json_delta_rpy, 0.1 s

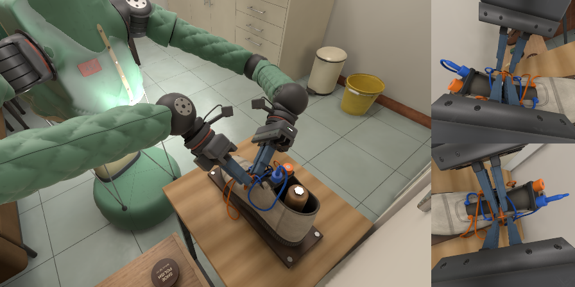R 772 -113 133, 75 10 -66, 66 -24 71, 18. L 788 -75 131, 6 -93 -36, -64 24 -73, 7. Camera 905 -392 582, -40 55 -73, 83 56 -4

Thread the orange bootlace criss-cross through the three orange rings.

{"right": {"position": {"x": -1.8, "y": 6.4, "z": 3.9}, "rotation": {"roll": -1.8, "pitch": 2.8, "yaw": -2.3}}, "left": {"position": {"x": -1.5, "y": 7.1, "z": 3.2}, "rotation": {"roll": -0.9, "pitch": -2.3, "yaw": 0.0}, "grip": 0.00}}
